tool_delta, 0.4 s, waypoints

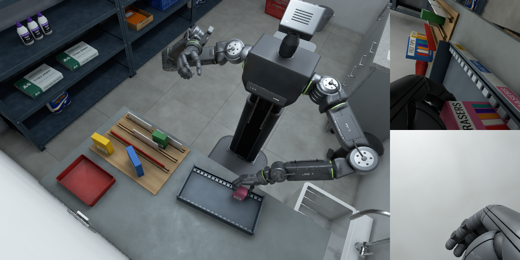R 33 544 596, 38 20 -90, -84 -33 -43, 17, tips 13 24 104, 18 54 106, 3 54 105, -10 55 102, -23 57 92. L 276 1042 380, -24 86 -45, 90 2 -44, 47, tips 13 -9 105, 18 -68 105, 3 -68 106, -11 -69 102, -23 -64 92. Base. Camera 1121, 5 83 56, 100 -6 0

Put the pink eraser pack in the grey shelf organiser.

R500500500500500500499t500500500i500500500m500500499r500500500l500500500 L501500501500500500501t499501500i500499500m500499500r500499500l500499500
